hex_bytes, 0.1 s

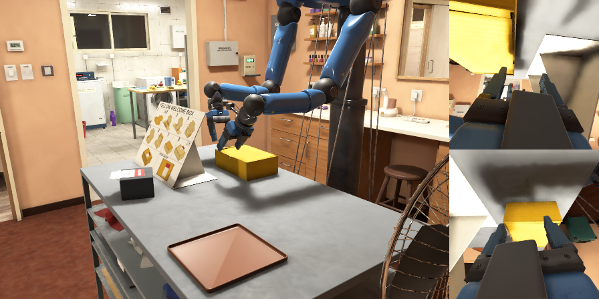R -18 364 1526, 19 90 -38, 78 10 62, 80. L 8 351 1332, -39 77 50, -85 -10 -52, 71. Base. Camera 1316, -1 26 96, 100 3 0

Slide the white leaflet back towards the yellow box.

8D97747AD8628E566D8077CB8418277E29089827D2800800800
